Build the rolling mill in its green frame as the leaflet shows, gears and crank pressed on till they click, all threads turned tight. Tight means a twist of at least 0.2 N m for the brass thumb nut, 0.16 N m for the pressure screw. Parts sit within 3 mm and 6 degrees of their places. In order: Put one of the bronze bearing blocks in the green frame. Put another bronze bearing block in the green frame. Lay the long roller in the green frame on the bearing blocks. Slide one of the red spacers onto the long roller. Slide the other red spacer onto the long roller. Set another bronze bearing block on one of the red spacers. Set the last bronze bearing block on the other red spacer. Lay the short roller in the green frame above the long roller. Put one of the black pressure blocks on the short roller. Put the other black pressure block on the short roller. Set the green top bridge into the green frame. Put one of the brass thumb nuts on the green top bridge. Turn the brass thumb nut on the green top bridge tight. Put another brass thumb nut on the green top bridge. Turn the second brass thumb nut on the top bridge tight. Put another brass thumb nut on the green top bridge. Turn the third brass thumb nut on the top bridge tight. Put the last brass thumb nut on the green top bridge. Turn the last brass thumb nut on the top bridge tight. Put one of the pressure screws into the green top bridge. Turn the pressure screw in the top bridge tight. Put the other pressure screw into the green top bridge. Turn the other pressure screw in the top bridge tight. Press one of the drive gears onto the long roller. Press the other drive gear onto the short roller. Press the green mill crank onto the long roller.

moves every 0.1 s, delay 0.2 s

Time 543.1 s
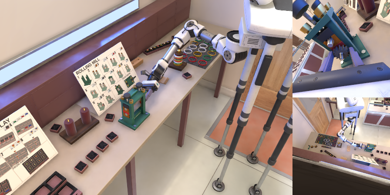C541 R492757534456528415427544552048e574696640

hold
hold
hold
R500500501500500500510
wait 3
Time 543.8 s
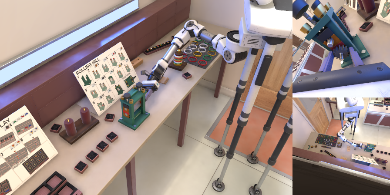C541 R492757534456528414427544552048e574696639

R501500500
hold
hold
hold
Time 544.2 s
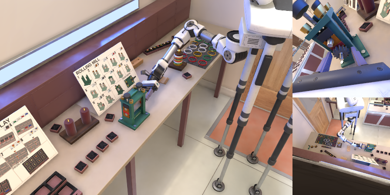C541 R492757535456528415427544552058e574696640

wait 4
R509500512
R516499525500502499503
R514497533504510496500e529483517
R506496532508518492500e533489517
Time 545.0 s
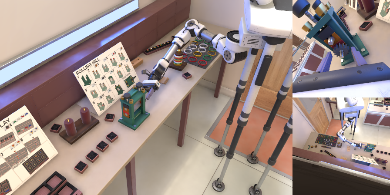C541 R494757538456529415427544552058e575696640

R498495525511524489500e532508515
R492497519512526487500e524527511
R489493517513527487500e508523503
R491496518516525486500
